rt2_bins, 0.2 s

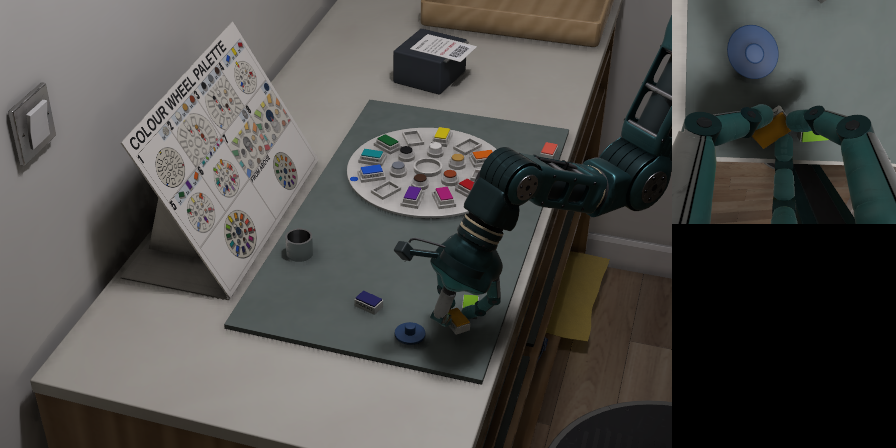R 383 340 50, 19 -19 -96, -28 -95 13, 18, tips 0 -20 151, 10 6 148, -18 10 152. Base. Camera 104 1583 1121, 28 -76 -58, -94 -33 -3

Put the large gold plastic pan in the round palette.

0 134 100 143 128 126 115 250 128 128 129 128 128 128 128 128 128 128 128 128
